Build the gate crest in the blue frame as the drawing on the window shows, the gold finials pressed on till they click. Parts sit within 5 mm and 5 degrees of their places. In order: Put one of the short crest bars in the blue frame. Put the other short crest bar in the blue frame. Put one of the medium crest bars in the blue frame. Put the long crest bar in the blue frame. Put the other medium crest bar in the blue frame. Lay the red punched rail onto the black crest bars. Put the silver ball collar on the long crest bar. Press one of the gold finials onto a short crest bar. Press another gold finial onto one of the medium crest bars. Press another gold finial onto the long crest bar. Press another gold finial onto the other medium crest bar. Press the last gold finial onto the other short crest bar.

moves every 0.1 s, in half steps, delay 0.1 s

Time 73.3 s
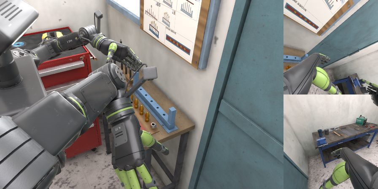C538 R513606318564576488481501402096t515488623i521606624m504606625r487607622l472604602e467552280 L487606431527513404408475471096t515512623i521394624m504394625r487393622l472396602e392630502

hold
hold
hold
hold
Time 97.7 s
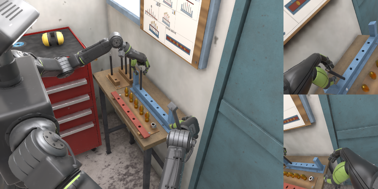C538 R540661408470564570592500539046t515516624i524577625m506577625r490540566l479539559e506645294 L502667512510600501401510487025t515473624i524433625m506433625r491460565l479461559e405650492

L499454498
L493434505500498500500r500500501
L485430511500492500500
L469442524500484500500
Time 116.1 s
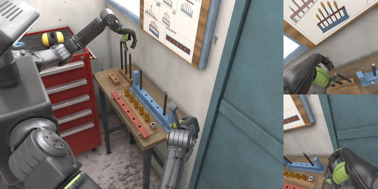C538 R540661408470564570592500539046t515516624i524577625m506577625r490540566l479539559e506645294 L487647541505600504425506434025t515473624i524433626m507433626r490460566l479461560e404637499

L499542498
L497546499
L497542499
L499538498
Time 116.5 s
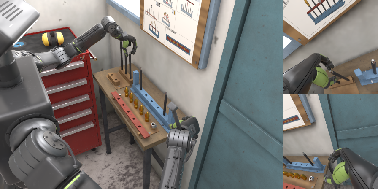C538 R540661408470565570592500539046t515516624i524577625m506577625r490540566l479539559e506645294 L487657542505600504426506434025t515473624i524433626m507433626r490460566l479461560e401642497

L499522498
hold
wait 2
Lt500495500i500506500m500506500
hold
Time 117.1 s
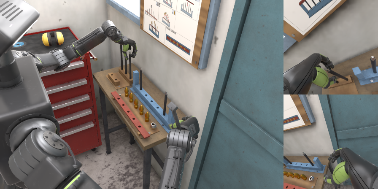C538 R540661408470564570592500539046t515516624i524577625m506577625r490540566l479539559e506645294 L487660542505600504426506434024t515473624i524434626m507433626r490460566l479461560e401643497

Lt500495500i500506500m500506500
Lt500495500i500506500m500506500
Lt500495500i500506500m500506500
Lt500495500i500507500m500506500
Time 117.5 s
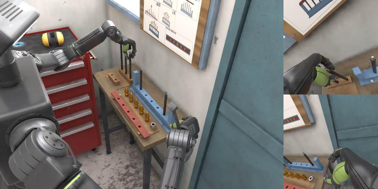C538 R540661408470564570592500539046t515516624i524577625m506577625r490540566l479539559e506645294 L487660542505600504426506434009t515466625i524442626m507442626r490460566l479461560e401643497

Li500507500m500506500
Lt500496498i499503498m499502498
Lt501491497i499503498m499503497r500500498l500499498
Lt501486495i499503498m499504497r500500497l501500497
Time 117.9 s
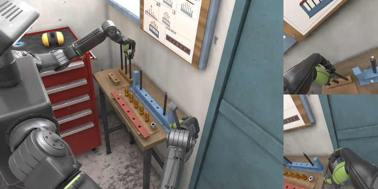C538 R540661408470564570592500539046t515516624i524577625m506577625r490540566l479539559e506645294 L487660542505600504426506434005t515465625i524446626m506445626r490460566l479461560e401643497

Lt501489497m500504498r500500497l501500497
Lt501493498i499503499r500500497l501499497
Lt500494498i499504498r500500497l501500498
Lr500500497l500500498
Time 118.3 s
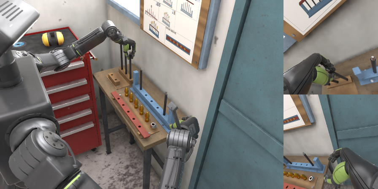C538 R540661408470564570592500539046t515516624i524577625m506577625r490540566l479539559e506645294 L487660542505600504426506434003t516463624i524445626m506444625r490460562l479460556e401643497

Lr500500497l500500498
Li499503499l501501500
Ll501501500
hold
Ll501501500
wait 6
L498492496
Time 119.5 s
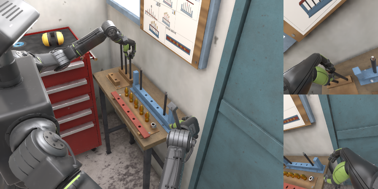C538 R540661408470565570592500539046t515516624i524577625m506577625r490540566l479539559e506645294 L487660542505600504426506434003t516463624i524446625m506444625r491460559l480462554e401643497

L498486496
L499476498
L497468499
L495456493
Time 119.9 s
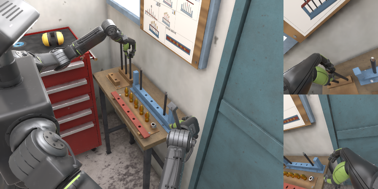C538 R540661408470565570592500539046t515516624i524577625m506577625r490540566l479539559e506645294 L487657542505600504426506434003t516463624i524446625m506444625r491460559l480462554e401641497

L495448487
L491446478
L488448466
L488454451498504501500
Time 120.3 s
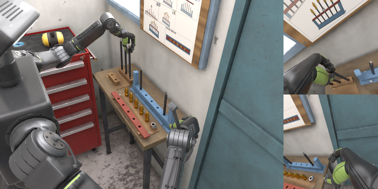C538 R540661408470564570592500539046t515516624i524577625m506577625r490540566l479539559e506645294 L485646538505600504426507434003t516463624i524446625m506444625r491460559l480462554e402638499

L493462436498510501500
L501472424500520500500e492498501
L510482414500530500500
L520488407500534500500
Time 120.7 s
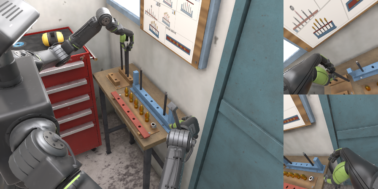C538 R540661408470564570592500539046t515516624i524577625m506577625r490540566l479539559e506645294 L485640524506600504419507442003t516463624i524445625m506444625r491460559l480462554e400638499

L532494404499536498500
L540496403499536498500
L545496405499536498500
L548496407499536498500
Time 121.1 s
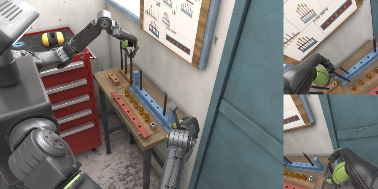C538 R540661408470565570592500539046t515516624i524577625m506577625r490540566l479539559e506645294 L492639503507600502406508466003t516463624i524445625m506444625r491460559l480462554e407640497

L550498408499534498500
L552500411501536497500
L553502419501534497500
L555506434499522498500
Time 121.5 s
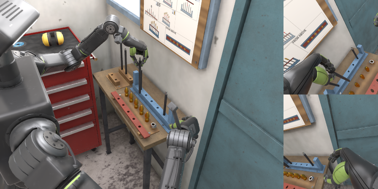C538 R540661408470564570592500539046t515516624i524577625m506577625r490540566l479539559e506645294 L505639481509600501400509496003t516463624i524445625m506444625r491460559l480462554e419641492

L557510448499512498500
L554516464
L550520479
L542520491
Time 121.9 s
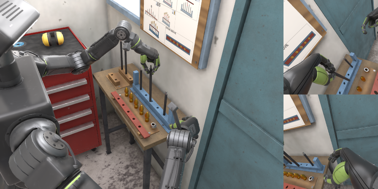C538 R540661408470564570592500539046t515516624i524577625m506577625r490540566l479539559e506645294 L516643473509600500400509501003t516463624i524445625m506444625r491460559l480462554e429642487

L533520497500500500500
L522516500
L512512502
L505506502
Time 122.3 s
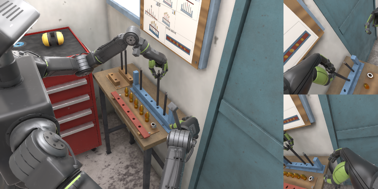C538 R540661408470564570592500539046t515516624i524577625m506577625r490540566l479539559e506645294 L523647473508600500400508501003t516463624i524445625m506444625r491460559l480462554e432643485

L501502502
hold
hold
hold
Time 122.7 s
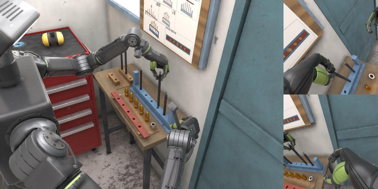C538 R540661408470564570592500539046t515516624i524577625m506577625r490540566l479539559e506645293 L524648473509600500400509501003t516463624i524445625m506444625r491460559l480462554e432643484

hold
hold
hold
hold
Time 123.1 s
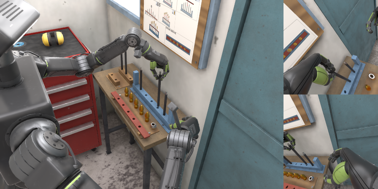C538 R540661408470564570592500539046t515516624i524577625m506577625r490540566l479539559e506645294 L524648473509600500400509501003t516463624i524445625m506444625r491460559l480462554e432643484

hold
hold
L496498500
hold
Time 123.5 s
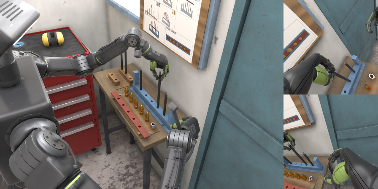C538 R540661408470564570592500539046t515516624i524577625m506577625r490540566l479539559e506645294 L524648473509600500400509501003t516463624i524445625m506444625r491460559l480462554e432643484

L496496502
hold
hold
L496498500
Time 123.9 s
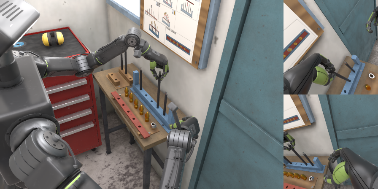C538 R540661408470564570592500539046t515516624i524577625m506577625r490540566l479539559e506645294 L524648473509600500400509501003t516463624i524445625m506444625r491460559l480462554e432643485

L496500500
L496502502
L496502502
L496506502
